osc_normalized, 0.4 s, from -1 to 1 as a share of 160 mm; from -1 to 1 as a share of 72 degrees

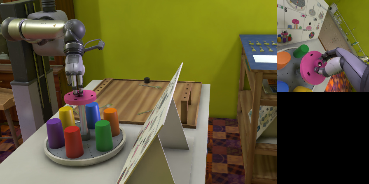R 456 -602 994, -1 -2 -100, 27 -96 2, 22, tips 13 21 105, 20 56 105, 5 55 105, -9 37 46. Base. Camera 863 -1429 1336, -24 90 -37, 97 24 -4

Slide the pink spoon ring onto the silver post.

[0.002, 0.000, -0.038, 0.000, 0.000, 0.000, 0.83, 0.000, 0.000, 0.000, 0.000, 0.000, 0.000, 0.000, 0.000, 0.000, 0.000, 0.000, 0.000, 0.000, 0.000, 0.000]
